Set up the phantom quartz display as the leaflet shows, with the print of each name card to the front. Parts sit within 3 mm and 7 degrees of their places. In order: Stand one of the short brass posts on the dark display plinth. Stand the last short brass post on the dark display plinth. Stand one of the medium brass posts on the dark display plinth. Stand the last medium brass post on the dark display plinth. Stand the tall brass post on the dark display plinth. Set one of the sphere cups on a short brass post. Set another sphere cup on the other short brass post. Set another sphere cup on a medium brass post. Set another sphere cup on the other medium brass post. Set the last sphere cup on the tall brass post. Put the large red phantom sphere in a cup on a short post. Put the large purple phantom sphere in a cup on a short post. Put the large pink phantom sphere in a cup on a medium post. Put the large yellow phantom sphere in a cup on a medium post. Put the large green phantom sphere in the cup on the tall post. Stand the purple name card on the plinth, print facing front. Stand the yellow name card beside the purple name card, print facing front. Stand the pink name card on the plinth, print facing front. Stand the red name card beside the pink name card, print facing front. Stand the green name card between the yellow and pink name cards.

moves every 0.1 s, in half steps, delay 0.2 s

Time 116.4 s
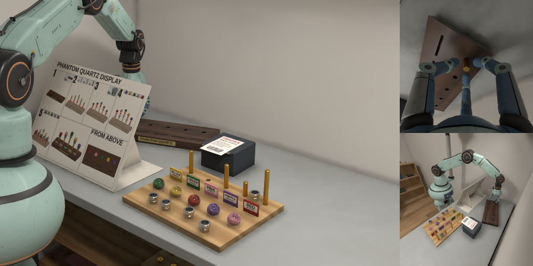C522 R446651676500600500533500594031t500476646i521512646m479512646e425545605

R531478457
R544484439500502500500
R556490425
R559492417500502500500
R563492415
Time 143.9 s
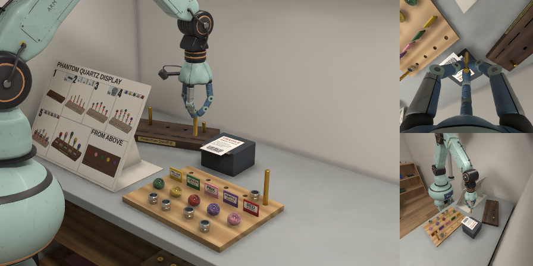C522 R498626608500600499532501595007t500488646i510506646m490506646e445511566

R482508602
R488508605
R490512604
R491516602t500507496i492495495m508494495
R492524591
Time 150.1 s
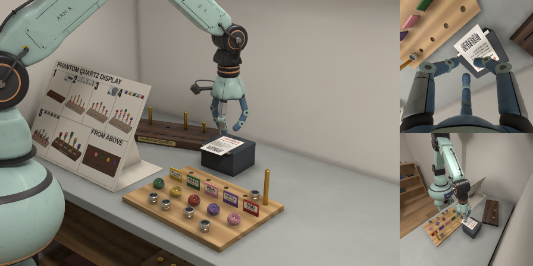C522 R522632591500600501532499595032t500476646i521512646m479512647e459519559

R544490403
R546492404
R545494406
R543494410
R536500420
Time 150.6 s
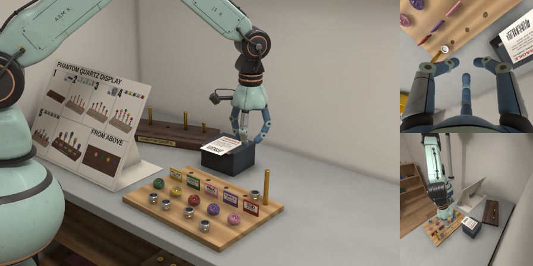C522 R534629564500600501532499595032t500476646i521512646m479512647e465519546

R528506436
R520514458
R509526480
R503526493
hold
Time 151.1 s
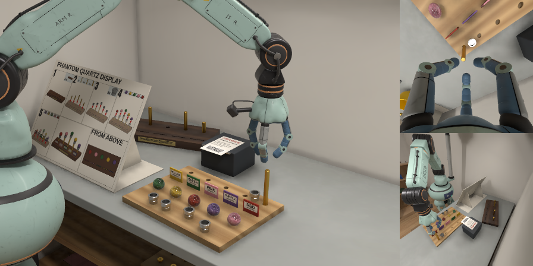C522 R543630544500600501532500595032t500476646i521512646m479512647e470522537

hold
R499500502
hold
hold
R500512500
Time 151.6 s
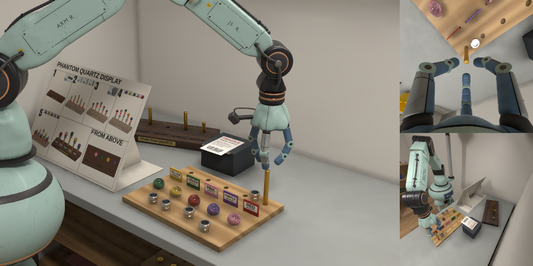C522 R544633544500600500532500595032t500476646i521512646m479512647e471524537

R502522501
R502526501
R502526501
R500522500
R500516500
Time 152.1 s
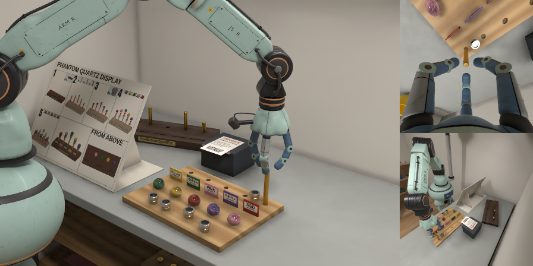C522 R544637544500600500532500595032t500476646i521512646m479512647e473526537

R500510500
hold
hold
hold
Rt500511500i491495500m510494500
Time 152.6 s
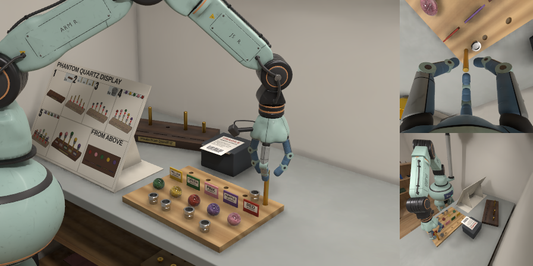C522 R544641544500600500532500595032t500476646i521512646m479512647e474528537

hold
Rt500511500i490494500m510495500
Rt500507497i491494496m510494495
Rt500502500i497498500m503499499
Rt500506497i492496496m509495495
Rt500513493i484491490m516491490
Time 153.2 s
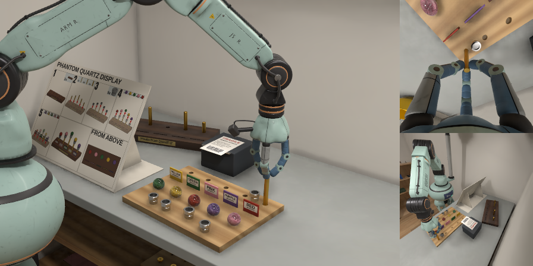C522 R544641544500600500532500595009t500488646i511507646m489506647e474528537

Rt500517490i479488485m522488485
R500492500t500515491i481489486m520489486
R500480500t500514492i481489487m519489487
R499466502
R499448502t500515492
